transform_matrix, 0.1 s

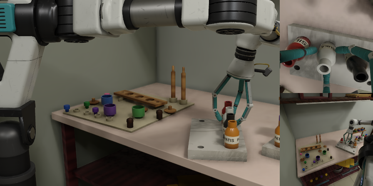R 261 -621 68, 9 17 -98, -92 38 -1, 45, tips 0 -29 199, 25 14 199, -25 15 199. Base. Camera -901 -482 467, 96 12 -26, 12 -99 -3
matrix: -0.375 -0.923 0.085 0.261 -0.907 0.385 0.172 -0.621 -0.191 -0.013 -0.981 0.068; gripper: 0.045; thumb: 0.000 -0.029 0.199; index: 0.025 0.014 0.199; middle: -0.025 0.015 0.199
base: 0.000 0.000 0.000

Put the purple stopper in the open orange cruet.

matrix: -0.375 -0.923 0.086 0.261 -0.907 0.385 0.172 -0.622 -0.191 -0.013 -0.981 0.068; gripper: 0.051; thumb: 0.000 -0.032 0.200; index: 0.027 0.016 0.199; middle: -0.028 0.017 0.199
